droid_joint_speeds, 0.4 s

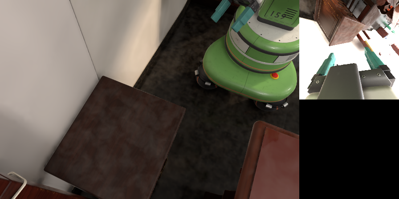R joints 79 -32 29 120 -111 85 -53, 402 -232 689, 77 -29 -57, 58 69 43, 94. Torso joints 455. Camera 1012 -235 1251, -40 -17 -90, -41 91 1

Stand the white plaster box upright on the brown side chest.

[-0.54, 0.09, -0.27, -0.29, 0.67, -0.83, 0.15, 0.00, 0.000]
